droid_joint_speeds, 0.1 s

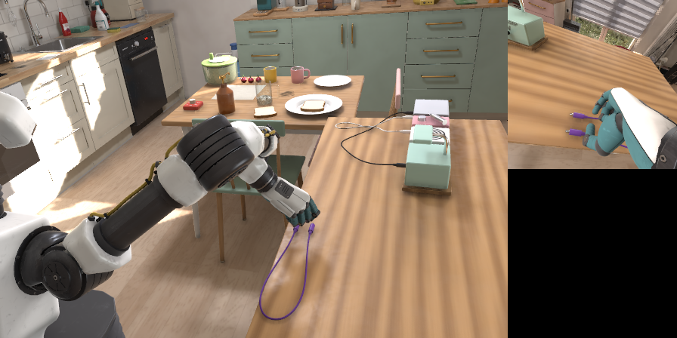R joints -3 130 99 -95 70 -45, 494 -498 843, 30 -5 -95, -26 -97 -3, 10, tips 17 29 106, 18 65 107, 7 44 74, -10 40 66, -21 39 60. Torso joints 122. Base. Camera -361 -703 1468, 83 30 -47, 29 -95 -10

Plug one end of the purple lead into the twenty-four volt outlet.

[0.09, -0.15, 0.20, -0.27, -0.11, -0.29, 0.89, 0.000, 0.000, 0.000, 0.000, 0.000, 0.000, 0.000, 0.000, 0.000, 0.000, 0.000, 0.000, 0.000, 0.000, 0.000, 0.000, 0.000, 0.000, 0.00]
